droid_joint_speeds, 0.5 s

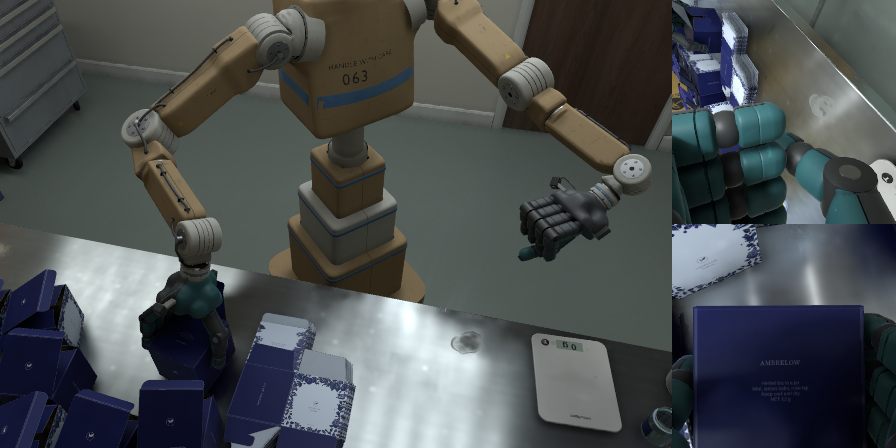R joints -4 67 94 45 -77 153, 418 -679 92, 19 -35 -92, -85 -53 3, 126, tips 0 -82 179, 43 70 183, 14 70 183, -14 70 183, -43 70 183. L joints 69 16 18 70 -95 -101, 677 54 212, -14 -79 -59, 13 58 -81, 0, tips 0 0 181, 43 -9 145, 14 -9 145, -14 -9 145, -43 -9 145. Torso joints 530. Camera 1139 -732 1125, -60 36 -72, 52 85 0

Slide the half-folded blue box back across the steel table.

[-0.02, 0.33, 0.11, 0.30, -0.03, 0.11, 0.00, 0.000, -0.024, 0.000, 0.000, 0.034, 0.003, 0.000, 0.034, 0.003, 0.000, 0.034, 0.003, 0.000, 0.034, 0.003, 0.01, 0.00, -0.03, 0.00, 0.01, -0.01, 1.00, 0.000, 0.000, 0.000, 0.000, 0.000, 0.000, 0.000, 0.000, 0.000, 0.000, 0.000, 0.000, 0.000, 0.000, 0.000, 0.000]
